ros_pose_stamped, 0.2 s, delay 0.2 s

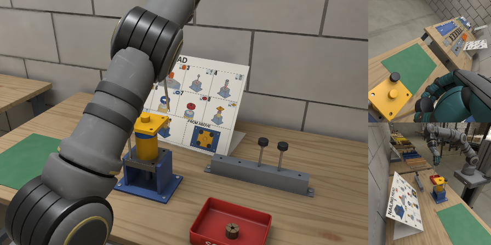R 530 82 345, 1 -11 -99, -5 99 -11, 20, tips 13 22 104, 20 55 105, 6 55 105. Base. Camera -177 -264 605, 82 33 -47, 38 -92 0
pose: {position: {x: 0.5305, y: 0.0825, z: 0.3452}, orientation: {x: -0.023, y: 0.998, z: -0.057, w: 0.002}}
gripper: {position: 0.0202}
thumb: {thumb_x: 0.0128, thumb_y: 0.0220, thumb_z: 0.1044}
index: {index_x: 0.0199, index_y: 0.0545, index_z: 0.1051}
middle: {middle_x: 0.0057, middle_y: 0.0550, middle_z: 0.1050}
base: {forward: 0.0000, left: 0.0000, turn_left: 0.000}

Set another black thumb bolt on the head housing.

pose: {position: {x: 0.5231, y: 0.0988, z: 0.3342}, orientation: {x: -0.075, y: 0.995, z: -0.061, w: 0.004}}
gripper: {position: 0.0054}
thumb: {thumb_x: 0.0147, thumb_y: 0.0415, thumb_z: 0.0984}
index: {index_x: 0.0191, index_y: 0.0450, index_z: 0.1024}
middle: {middle_x: 0.0052, middle_y: 0.0453, middle_z: 0.1013}
base: {forward: -0.0001, left: -0.0001, turn_left: 0.000}
